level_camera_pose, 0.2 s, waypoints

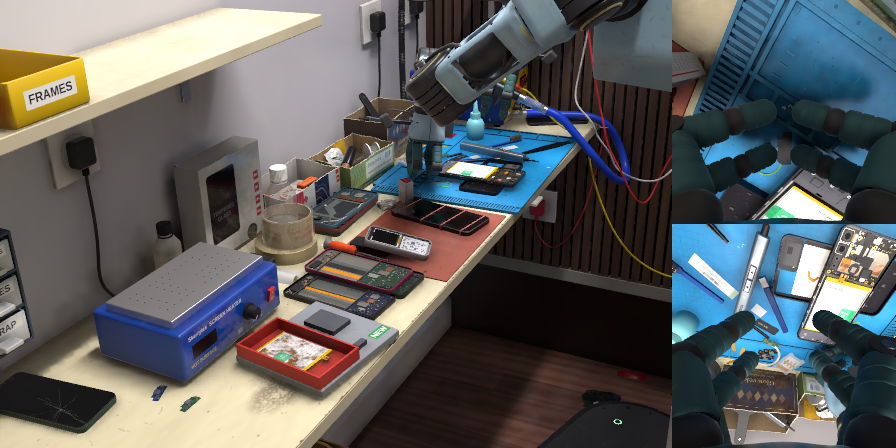R 284 519 1636, -17 98 5, -27 0 -96, 42, tips 19 -29 132, 19 29 132, -19 29 131, -19 -30 131. L 129 639 1558, -15 98 -15, -5 15 99, 9, tips 19 12 109, 19 -13 109, -19 -12 109, -19 13 109. Base. Camera 645, -2 42 91, 100 5 0
R571630659483598505473500404042t500500500i500500500m500500500r500500500 L532660640485598485495515599009t500500500i500500500m500500500r500500500 B500500500

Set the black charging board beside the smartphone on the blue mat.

L532661639485597483496517598009
